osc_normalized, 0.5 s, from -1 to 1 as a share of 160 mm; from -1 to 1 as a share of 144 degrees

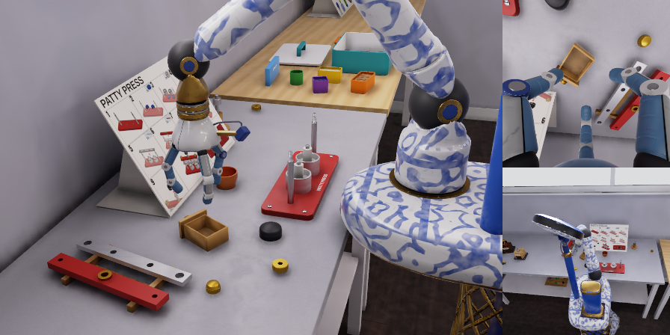R 482 204 138, -1 1 -100, 36 93 0, 71, tips 0 -44 147, 38 22 146, -38 22 147. Base. Camera 64 1105 669, 29 -85 -45, -95 -31 -3

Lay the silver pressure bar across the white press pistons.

[0.000, 0.002, -0.001, 0.000, 0.000, 0.000, -0.01, 0.000, 0.000, 0.000, 0.000, 0.000, 0.000, 0.000, 0.000, 0.000, 0.114, 0.546, 0.000]
